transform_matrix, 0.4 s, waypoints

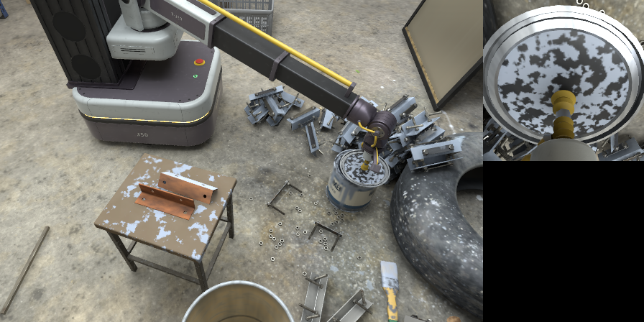R 845 -438 203, 0 -1 -100, -99 -15 0, 0. Camera 516 -1194 1091, -7 64 -76, 100 10 -1
matrix: 0.152 -0.988 0.002 0.845 -0.988 -0.152 -0.005 -0.438 0.006 -0.001 -1.000 0.203; gripper: 0.000

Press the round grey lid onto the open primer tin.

matrix: 0.182 -0.983 0.001 0.840 -0.983 -0.182 -0.002 -0.404 0.002 -0.001 -1.000 0.181
